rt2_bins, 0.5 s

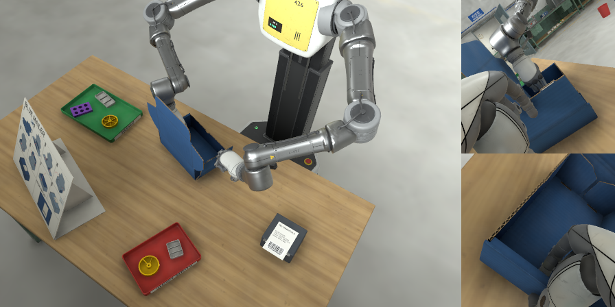R 575 -178 820, -4 -32 -95, 12 94 -32, 2, tips 17 34 121, 20 57 123, 7 48 67, -11 47 60. L 629 146 925, -5 -30 -95, 15 94 -30, 43, tips 12 -10 131, 16 -92 132, 7 -47 80, -11 -43 71. Base. Camera 1223 614 2052, -47 -36 -81, -65 76 4

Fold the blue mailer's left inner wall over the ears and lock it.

0 128 128 128 128 128 128 255 128 128 128 128 128 128 128 128 128 128 128 128 119 75 128 121 128 128 154 128 127 127 128 129 128 128 128 128 128 128 128 128 128 128
